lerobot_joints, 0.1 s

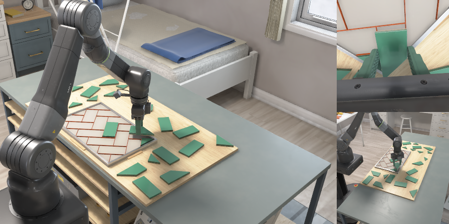R joints -19 46 87 0 47 -114, 561 100 64, 0 0 -100, 73 68 0, 49. Torso joints 457. Base. Camera -306 -950 970, 60 61 -52, 73 -68 3
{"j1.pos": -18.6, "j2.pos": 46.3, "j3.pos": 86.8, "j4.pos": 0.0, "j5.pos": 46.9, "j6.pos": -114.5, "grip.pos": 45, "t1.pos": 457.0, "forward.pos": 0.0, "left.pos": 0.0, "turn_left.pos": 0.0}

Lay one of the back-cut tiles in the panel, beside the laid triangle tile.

{"j1.pos": -18.9, "j2.pos": 46.4, "j3.pos": 87.0, "j4.pos": 0.0, "j5.pos": 46.7, "j6.pos": -115.7, "grip.pos": 41, "t1.pos": 457.0, "forward.pos": 0.0, "left.pos": 0.0, "turn_left.pos": 0.0}
